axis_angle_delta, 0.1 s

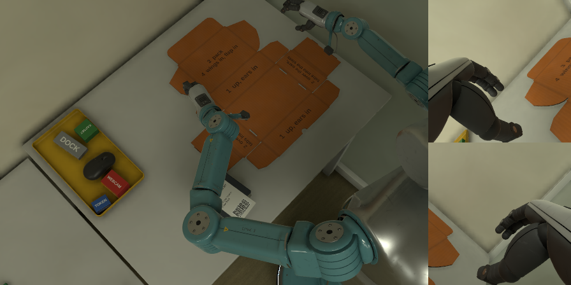R 761 -162 914, 56 23 -79, 73 31 61, 60, tips 15 9 124, 21 85 125, 4 85 125. L 649 249 908, 39 1 -92, -92 -3 -39, 61, tips 15 -9 124, 21 -85 125, 4 -85 125. Base. Camera 11 535 2180, 36 -19 -92, -49 -87 -1

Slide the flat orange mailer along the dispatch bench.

right position: 0.0 0.0 -1.0; gripper: 6.0; thumb: 0.0 -0.1 0.0; index: 0.0 0.0 0.0; middle: 0.0 0.0 0.0
left position: 0.0 0.0 -1.0; gripper: 6.1; thumb: 0.0 0.0 0.0; index: 0.0 0.0 0.0; middle: 0.0 0.1 0.0
base: 0.0 0.0 0.0
